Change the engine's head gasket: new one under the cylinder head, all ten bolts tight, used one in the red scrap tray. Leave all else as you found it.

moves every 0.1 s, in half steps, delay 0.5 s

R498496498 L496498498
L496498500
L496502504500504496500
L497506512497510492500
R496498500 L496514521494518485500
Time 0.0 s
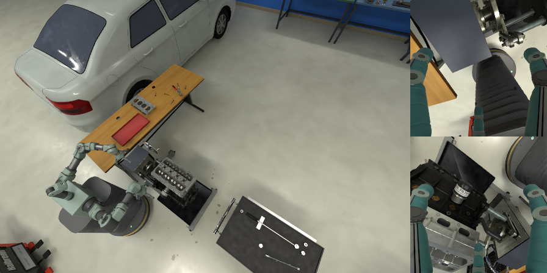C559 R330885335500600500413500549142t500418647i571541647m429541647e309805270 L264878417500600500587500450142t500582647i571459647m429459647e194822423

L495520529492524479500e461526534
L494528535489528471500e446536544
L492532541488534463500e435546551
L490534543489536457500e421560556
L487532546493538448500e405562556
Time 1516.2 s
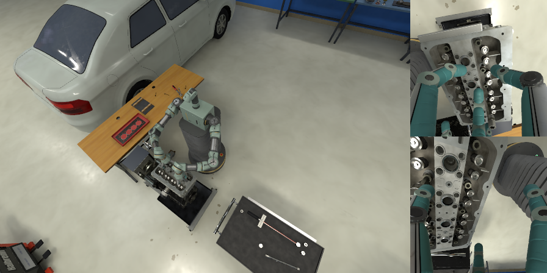C559 R380879403514599506576485563142t500427650i571541647m429541647e351838462 L409872360490598485475483405044t500530646i526485647m474485646e483831382

R476502575
R490504573
R509508567t500509504
R519502524t500508504e498512504
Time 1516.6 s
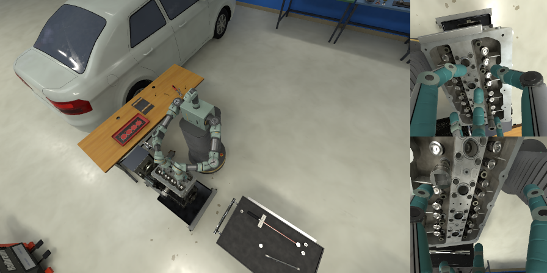C559 R381878393514599507575485564142t500417646i571541647m429541647e358835457 L410873359490598486475484405044t500530646i526485647m474485646e483831382

R517496474t500502501e537504470
R520492440t500499500
R521490433
R513488434
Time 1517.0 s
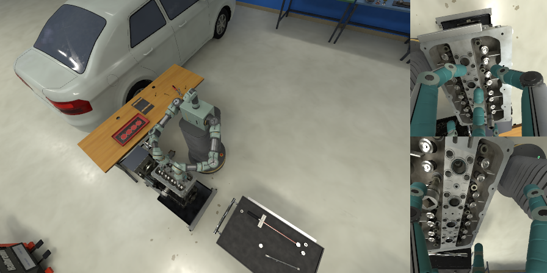C559 R377879404513599505575487565142t500413644i571541647m429541647e347838466 L409873360490598485475483405044t500530646i526485647m474485646e483831382

R495490436t500486495
R482496480t500487495
R479500530t500496498
R475502567t500501500
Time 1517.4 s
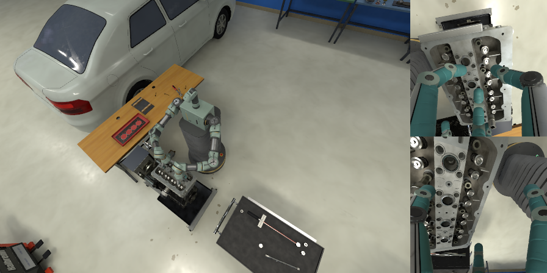C559 R381879403514599506576485564141t500428650i571541647m429541647e351838462 L410872360490598485475483405044t500530646i526485647m474485646e483831382

R475502573
R489504571t500505502
R507506566t500510505
R519502524t500508504
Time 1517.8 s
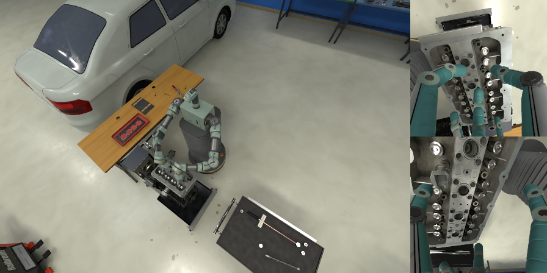C559 R381878393514599507575485564142t500416646i571541647m429541647e358836457 L410873359490598486475484405044t500530646i526485647m474485646e483831382

R519496474t500502501
R522492441t500499499
R521490435
R513488434t500493497
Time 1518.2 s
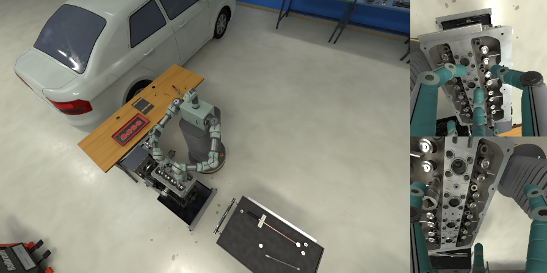C559 R377879404513599505575487565142t500413644i571541647m429541647e347839466 L409873360490598485475483405044t500530646i526485647m474485646e483831382

R495488436t500486495e567486453
R482496478t500486495
R479500530t500496499
R475502565t500501501
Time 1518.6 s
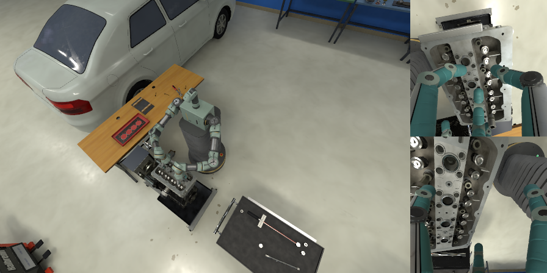C559 R380880404514599506575485564142t500425649i571541647m429541647e349839464 L410872360490598485475483405044t500530646i526485647m474485646e483831382

R473500573
R490504573t500505502
R507508568t500510504
R521504524t500508503
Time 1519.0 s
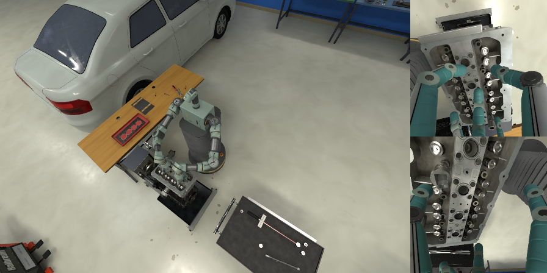C559 R381878393514599507575485564142t500416646i571541647m429541647e358836457 L410873359490598486475484405044t500530646i526485647m474485646e483831382

R517496472t500502501
R522490439t500499500
R519490436t500498499
R513488434t500493497
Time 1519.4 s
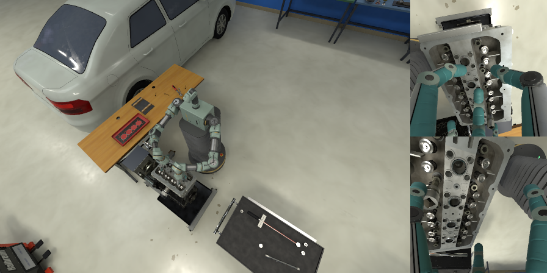C559 R377879404513599505575487565142t500413645i571541647m429541647e347839466 L409873360490598485475483405044t500530646i526485647m474485646e483831382

R495490436t500486495
R482494478t500486495e525500485
R479500530t500496499
R475502567t500501501
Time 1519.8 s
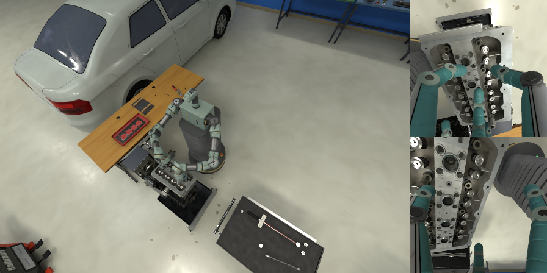C559 R381879403514599506576485563141t500428650i571541647m429541647e351838462 L410872360490598485475483405044t500530646i526485647m474485646e483831382

R476502575t500503501
R490506573t500505502
R507510566t500510504
R518502522t500508503
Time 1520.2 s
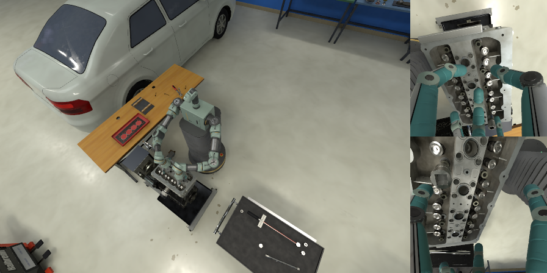C559 R381879393514599507575485564142t500416646i571541647m429541647e358836457 L410873359490598486475484405044t500530646i526485647m474485646e483831382

R519494472t500502501
R522490439t500499500
R521490435t500498499
R511488434
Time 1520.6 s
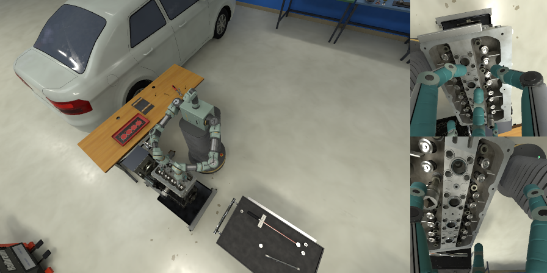C559 R377879404513599505575487565142t500413645i571541647m429541647e347840466 L409873360490598485475483405044t500530646i526485647m474485646e483831382

R496490438t500486495
R482496480t500487495
R481500530t500496499
R475502565t500501501
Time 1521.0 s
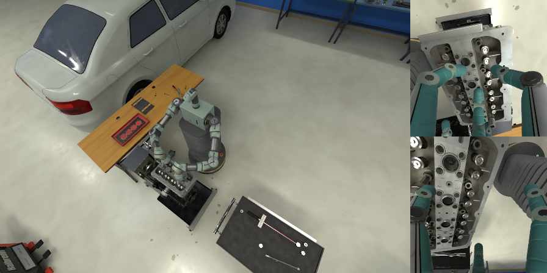C559 R380880404514599506575485564142t500425649i571541647m429541647e349839464 L410872360490598485475483405044t500530646i526485647m474485646e483831382

R475502573t500503501e442524546
R488506574t500505502e452526543
R507510572t500510504
R514506553t500509503
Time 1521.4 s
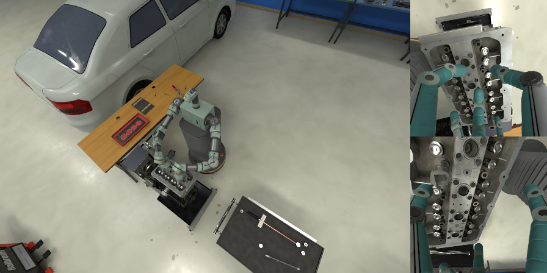C559 R381879393514599507575485564142t500416646i571541647m429541647e359836457 L410873359490598486475484405044t500530646i526485647m474485646e483831382

Rt500502501
Rt500499500
Rt500498499
R500498502t500499499
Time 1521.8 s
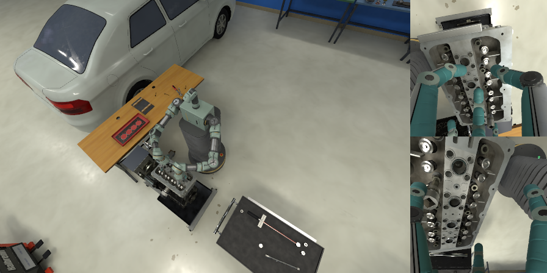C559 R377880404513599505575486565142t500413645i571541647m429541647e348840466 L409873360490598485475483405044t500530646i526485647m474485646e483831382

R502496500
R505494475
R511490451
R519490436
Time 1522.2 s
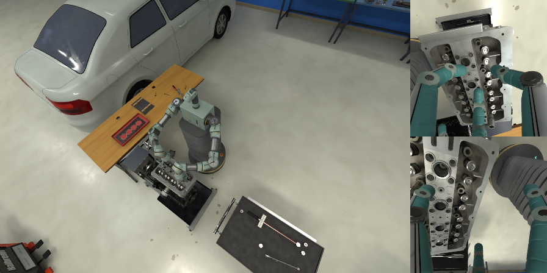C559 R379881410514599506575486565142t500419647i571541647m429541647e344842469 L410873360490598485475483405044t500530646i526485647m474485646e483831382

R521490435
R519488432t500494498
R501490432t500486496
R483498476t500485495
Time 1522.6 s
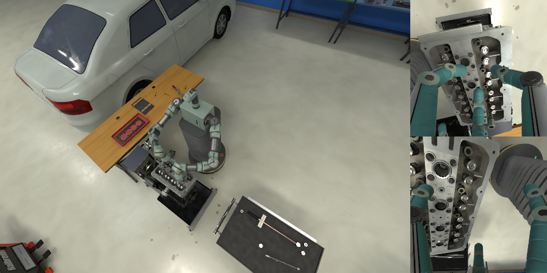C559 R379881409514599506575486565142t500418646i571541647m429541647e345841469 L410873360490598485475483405044t500530646i526485647m474485646e483831382

R479502528t500495498
R473500567t500501500
R474500575
R488504574t500504502
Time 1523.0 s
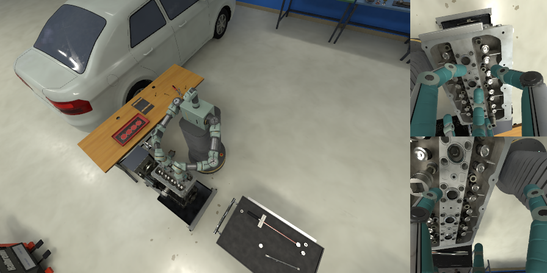C559 R382879399514599506575485564141t500429650i571541647m429541647e355839460 L410872361490598485475483405044t500530646i526485647m474485646e483831382

R509508567t500509504e464522536
R521502524t500508504e500514504
R519496474t500502501
R520492440
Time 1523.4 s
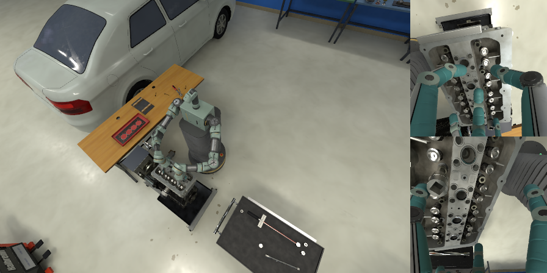C559 R379880397514599506575486565142t500414645i571541647m429541647e353839461 L410873359490598486475484404044t500530646i526485647m474485646e483831382

R519492436
R511488434t500493497
R495488436t500486495
R482494478t500487495
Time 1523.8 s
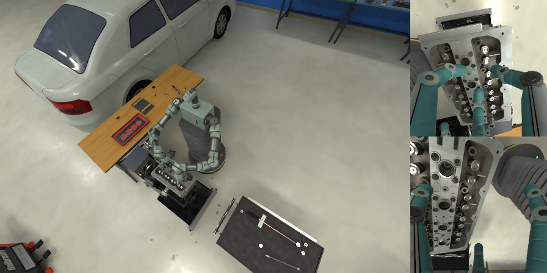C559 R378881408514599505575486565142t500419647i571541647m429541647e345841468 L410872360490598485475483405044t500530646i526485647m474485646e483831382

R481500530t500496498
R475502567t500501501
R475502573t500503501
R487504572
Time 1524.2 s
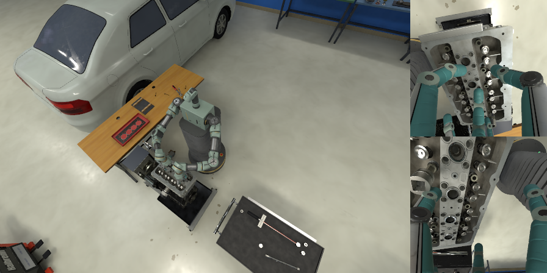C559 R383880398514599506575485564142t500427650i571541647m429541647e355839460 L410872360490598485475483405044t500530646i526485647m474485646e483831382

R507508568t500510504
R519502524t500509504
R519496474t500502501e537502470
R522492439
